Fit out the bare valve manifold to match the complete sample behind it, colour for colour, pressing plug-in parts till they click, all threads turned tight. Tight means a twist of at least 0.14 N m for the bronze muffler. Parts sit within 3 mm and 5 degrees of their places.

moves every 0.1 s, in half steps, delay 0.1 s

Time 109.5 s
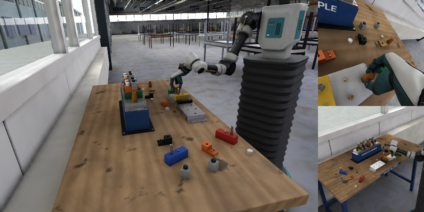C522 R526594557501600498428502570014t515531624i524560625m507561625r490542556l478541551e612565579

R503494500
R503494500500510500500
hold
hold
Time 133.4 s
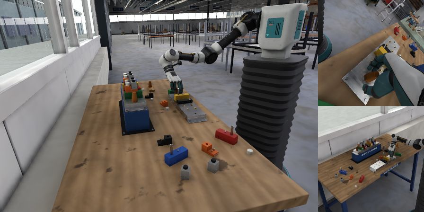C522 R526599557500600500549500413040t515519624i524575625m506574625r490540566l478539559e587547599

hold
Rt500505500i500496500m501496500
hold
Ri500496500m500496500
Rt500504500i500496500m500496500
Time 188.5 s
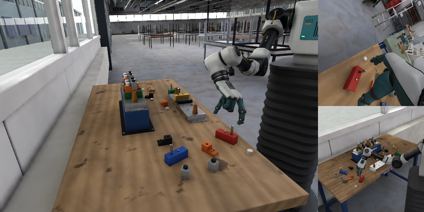C522 R565584427481597486560500420096t515488623i524605625m507605626r490540566l478539559e621548496

hold
hold
R503496500500500500500
R503496500
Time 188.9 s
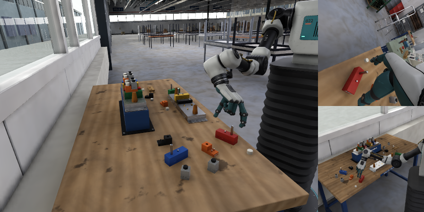C522 R566586426482597484564500423096t515488623i524605625m507605626r490540566l478539559e620547496

R501502502
R500516500
R500534500
R500546500
R503552500501500502500
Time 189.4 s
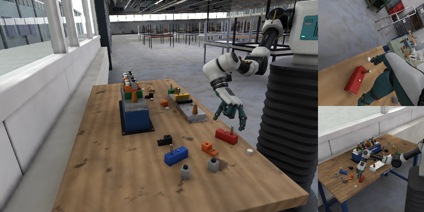C522 R565591426482597484564500423096t515488623i524605625m507605626r490540566l478539559e620547496

R503552500
R504546499
R503532500
R503518500
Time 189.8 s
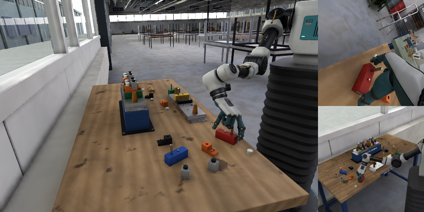C522 R565601426481597485564501423096t515488623i524605625m507605626r490540566l478539559e620547496

hold
hold
hold
Rt500514502i499488501m500489500
Rt500514501
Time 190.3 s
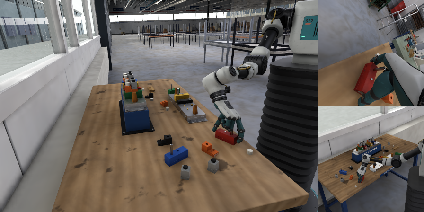C522 R565603426481597485564501423096t515488623i524605625m507605626r490540566l478539559e619547496

Rt500507500m500489499
Rt500506501i500499500m500499499
Rt501526502i499490502m499491500r500500498l501500498
Rt502545497i499481502m499483499r500500497
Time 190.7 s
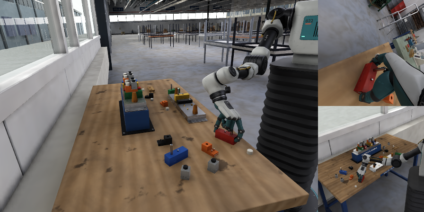C522 R565603426481597485564500423084t515497624i523595625m507595625r490540566l478539559e619547496

R503486500t503548494i499476501m499478498l501500497
R502470503500502500500t503548492i499473500m500475497r500500497
R496454515500512500500r500500497l501500497
R489444536500528500500
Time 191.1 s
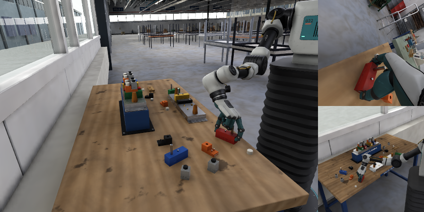C522 R565601426481597485564501423080t515501625i524596626m506596625r490540563l479539556e620547496

R484444556500542500500m499476497r500500497l500500498
R479446573500554500500l500500498
R477454579500560500500
R475460581500562500500r500501498l500501498
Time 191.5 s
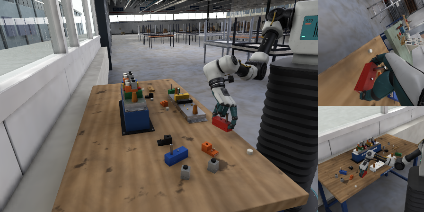C522 R561591436478597490542500409080t515501625i524595626m507596625r490540559l479539554e624557504

R474466579500562500500
R473470577500562500500
R473472577500562500500r500501499l500501499
R472474580503562500500
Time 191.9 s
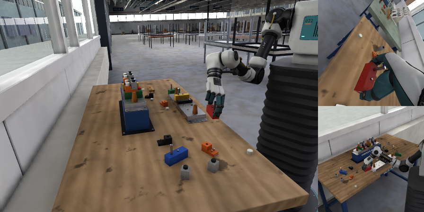C522 R556585452476597500501500400080t515501625i524595626m507596625r490541558l479540552e627564515

R474478579503562500500
R472482580501562502500i498474500r499501499l500501500
R472484580500562500500
R472486580500562500500
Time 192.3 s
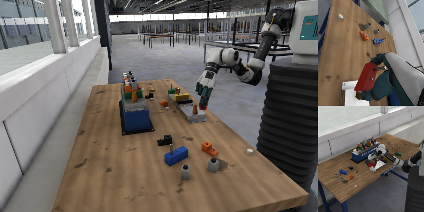C522 R550581469478597510459500409080t515501625i524595626m507596625r490542557l478541551e629568523

R472490580501562502500
R474496579501562502500
R472500580503562500500
R472506580502562499500
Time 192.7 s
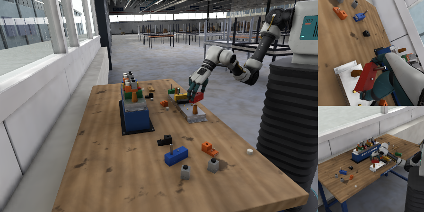C522 R544580485484597518425500434080t515501625i524595626m507596625r490542556l478542551e628569531

R474518576500558500500
R477532569501552502500
R484540552501540502500
R493542530501524502500
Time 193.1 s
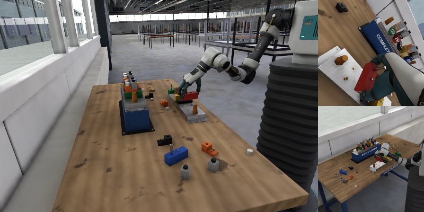C522 R538584501493597522405500469080t515501625i524595626m507596625r490542556l478542551e626569537

R500532510500510500500
R503514500
hold
hold
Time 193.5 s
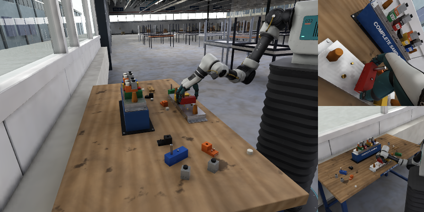C522 R537591505496597523402501480080t515501625i524595626m507596625r490542556l478542551e627569539

hold
hold
R502494499
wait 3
R503500500500502500500
R504504502
R506506501
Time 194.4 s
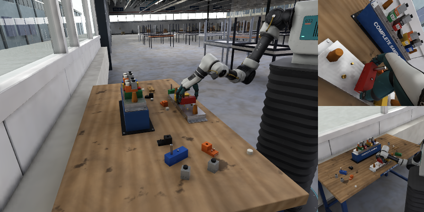C522 R537591505496597523402501480080t515501625i524595626m507596625r490542556l478542551e627569539

R504506499
R504506499
R503508500
R503508500
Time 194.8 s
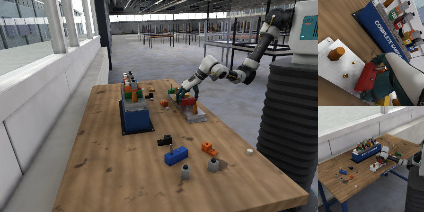C522 R537594505496597523402501480080t515501625i524595626m507596625r490542556l478542551e628570539

R503508500
hold
R502500499
hold
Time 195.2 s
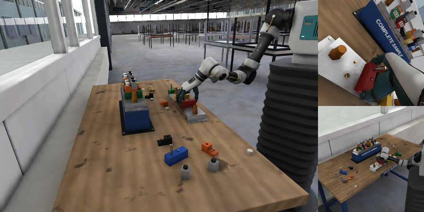C522 R537595505496597523402501480080t514501625i524595626m507596625r490542556l478542551e628570539

hold
R503506500
R503512500
R503518500
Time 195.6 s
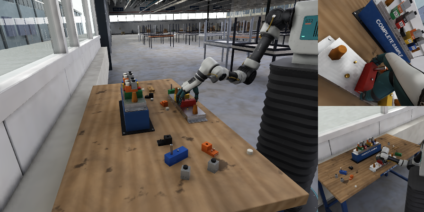C522 R537596505495597523402500480080t514500625i524595626m506595625r490542556l478542551e628570539

R503524500
R503530500
R503536500t505549492i499476500r500501499
hold
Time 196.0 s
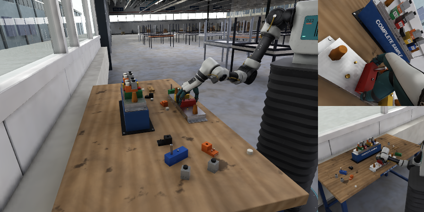C522 R537596505494597523402499481080t512500624i523594626m506595625r490542556l478542551e629570539

hold
R504524502t505548493i499478500m500479498
R504514502t505546495i499479501m500480499
R504506502t505544496i499480501m500481499
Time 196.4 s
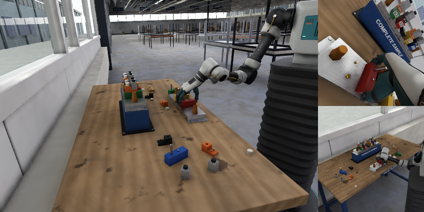C522 R537596505495597523402499481080t512500624i523594626m506595625r490543556l478542551e628570539

R504498502t505542496i500481501
R503498500i499480501
Rt504545495i499478501m500479498
Rt503547494i499477501m499478498
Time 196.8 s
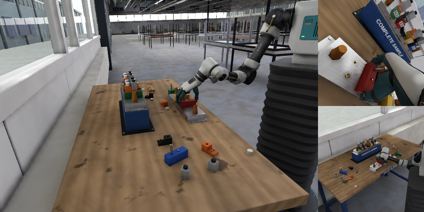C522 R537596505495597523402500480080t514500624i523595626m506595625r490543556l478542551e629570539

hold
Rt503548493i498476500
Rt501525500i499488501m500488500
R503498500t501500500i501500500m501500500
R503496500t500498500i500502500m500502500
R503496500500500500500t500496500i500504500m500504500
R502484499t500494500m500505500r500499502l500499501
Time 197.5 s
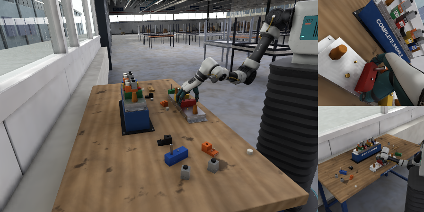C522 R537596505496597523402500480085t514498624i524598625m507598625r490543556l478542551e629570539

R503466500501498502500t501495500i500504500r501497503l500500503
R499446508498488501500i500503500r500498506l500499503
R494434522496472498500i500501500r500499504l501498506
R491438534493458498500i500499500
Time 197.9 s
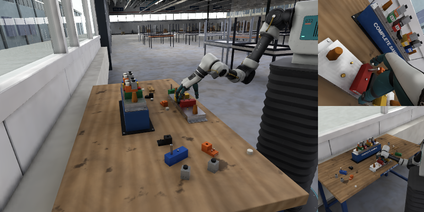C522 R537589506494597522403500475095t514492624i524603625m507602625r490540560l478541554e627569541

R488452541492448496500r500500502l500500503
R489472543492444496500r500500502l500500502
R489484543491444494500r500500502
R491492542491444494500r500500502
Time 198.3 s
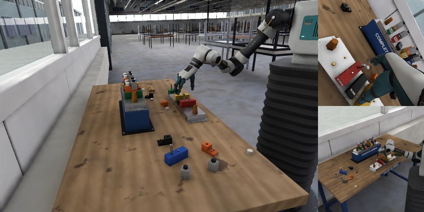C522 R534582513490598516415500448094t515492624i524602625m507602625r490540563l478540558e619562563

R490496540492446493500r500500502
R488498538492446493500r500500502
R486502538494448492500
R486504538494452492500
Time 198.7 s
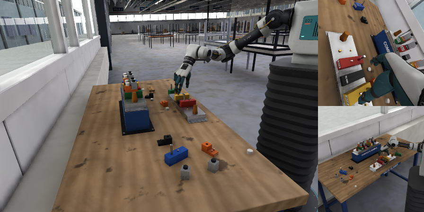C522 R532582522490599507444501417095t515492624i524602625m507602625r490540566l478539559e612544586

R488506534495458494500
R490504527496464495500
R494504519498472497500
R497500510498484497500
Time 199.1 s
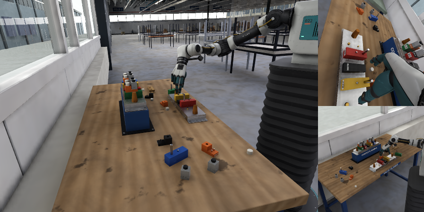C522 R529583528493600502469500405095t515492624i524602625m507602625r490540566l478539559e608535589

R501498504499494498500
hold
hold
hold
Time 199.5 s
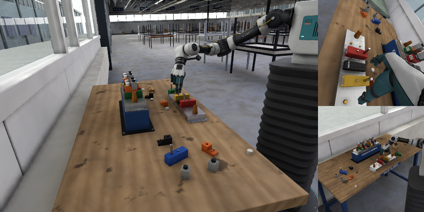C522 R529584529494600501474500403095t515492624i524602625m507602625r490540566l478539559e607535588

B502498499
B509493494
B519485487
B529478481
B537472477
